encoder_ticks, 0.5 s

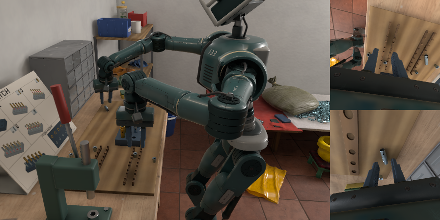R joints 94 15 -109 63 -93 81 -69, 598 -145 66, 12 -24 -96, 89 46 0, 29. L joints 98 77 -95 120 -87 91 -48, 371 336 134, 0 0 -100, 100 -1 0, 32. Torso joints 429. Base. Camera 252 1066 598, 4 -90 -42, -100 -5 3
3114,2216,806,2760,987,2969,1267,29,3158,2923,967,3412,1057,3086,1506,32,429,0,0,2048

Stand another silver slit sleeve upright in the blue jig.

3104,2117,691,2778,846,3008,1429,29,3158,2922,967,3412,1058,3086,1505,32,429,0,0,2048
